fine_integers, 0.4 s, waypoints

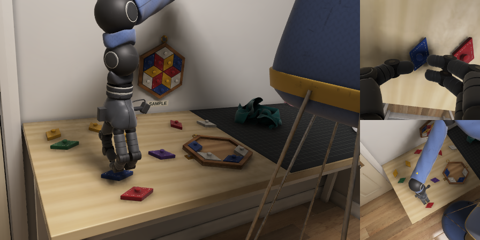R 498 201 840, 1 0 -100, -98 18 -1, 20, tips 0 -22 159, 15 21 160, -15 20 160. Base. Camera -49 601 1216, 62 -71 -34, -72 -69 12
49808,20070,83997,-20107,24026,-19,2013,0,-2206,15883,1517,2094,16014,-1517,2019,16001,0,0,0

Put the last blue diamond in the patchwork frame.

49889,20039,82689,-20219,23946,-53,1819,0,-2053,15884,1517,1880,16007,-1517,1829,16003,-2,0,-4
